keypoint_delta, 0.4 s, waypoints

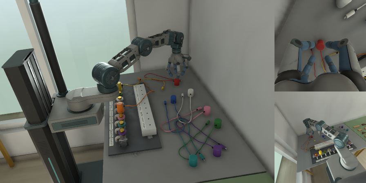R 206 707 1361, 0 100 0, -100 0 -5, 54, tips 0 -37 157, 36 0 157, 0 36 157, -36 0 158. Base. Camera 782, -5 52 85, 100 10 0

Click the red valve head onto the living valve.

R500548500496501501505501501t500500500i500500500m500501500r500500500 B500500500
